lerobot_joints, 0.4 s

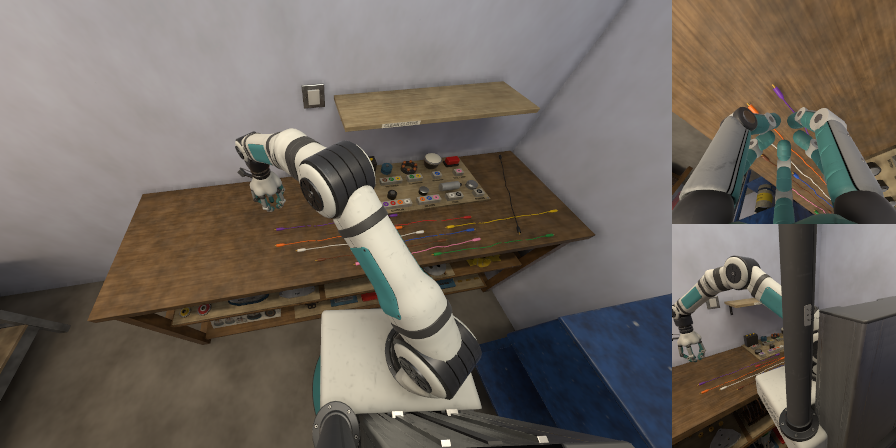R joints -39 46 70 -1 64 121, 580 408 165, 0 -3 -100, 14 -99 3, 24, tips 0 -20 147, 19 -6 146, 12 17 146, -12 16 146, -19 -6 146. Torso joints 680. Base. Camera 15 187 816, 58 -2 -81, -3 -100 0
{"j1.pos": -38.6, "j2.pos": 46.2, "j3.pos": 70.3, "j4.pos": -1.4, "j5.pos": 64.1, "j6.pos": 120.9, "grip.pos": 15, "thumb_x.pos": 0.0, "thumb_y.pos": -20.2, "thumb_z.pos": 146.9, "index_x.pos": 19.3, "index_y.pos": -6.0, "index_z.pos": 146.4, "middle_x.pos": 11.7, "middle_y.pos": 16.5, "middle_z.pos": 146.4, "ring_x.pos": -11.8, "ring_y.pos": 16.4, "ring_z.pos": 146.1, "little_x.pos": -18.9, "little_y.pos": -6.1, "little_z.pos": 146.1, "t1.pos": 680.3, "forward.pos": 0.0, "left.pos": 0.0, "turn_left.pos": 0.0}

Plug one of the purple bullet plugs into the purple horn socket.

{"j1.pos": -38.6, "j2.pos": 46.0, "j3.pos": 70.1, "j4.pos": -1.4, "j5.pos": 64.5, "j6.pos": 120.9, "grip.pos": 16, "thumb_x.pos": 0.0, "thumb_y.pos": -20.3, "thumb_z.pos": 146.9, "index_x.pos": 19.3, "index_y.pos": -6.5, "index_z.pos": 146.2, "middle_x.pos": 11.9, "middle_y.pos": 16.8, "middle_z.pos": 146.3, "ring_x.pos": -11.9, "ring_y.pos": 16.7, "ring_z.pos": 146.3, "little_x.pos": -19.2, "little_y.pos": -6.1, "little_z.pos": 146.2, "t1.pos": 639.0, "forward.pos": -0.1, "left.pos": -0.1, "turn_left.pos": 0.0}
